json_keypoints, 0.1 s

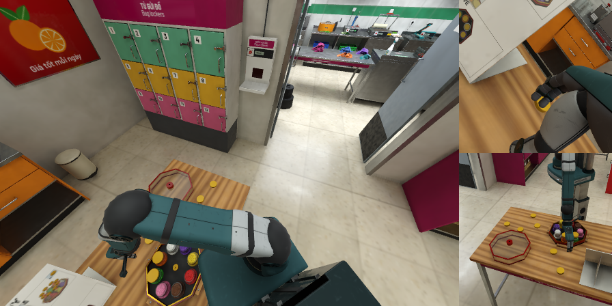R 326 526 102, -1 0 -100, 48 88 -1, 66, tips 15 6 124, 22 87 125, 4 87 125. Base. Head -25 48. Camera 12 140 949, 61 -28 -74, -42 -91 0
{"arm": {"points": [326.8, 526.8, 222.1, 305.6, 488.7, 102.4, 346.6, 563.9, 101.9], "thumb": [14.8, 6.3, 124.4], "index": [21.5, 87.0, 125.2], "middle": [3.7, 86.9, 125.5]}, "base": [0.0, 0.0, 0.000], "head": [-0.433, 0.834]}

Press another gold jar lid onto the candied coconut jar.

{"arm": {"points": [369.8, 558.2, 221.3, 347.9, 521.9, 101.2, 391.4, 595.6, 101.5], "thumb": [14.9, 6.0, 124.4], "index": [21.5, 87.8, 125.1], "middle": [3.7, 86.8, 125.5]}, "base": [0.1, 0.0, -0.001]}
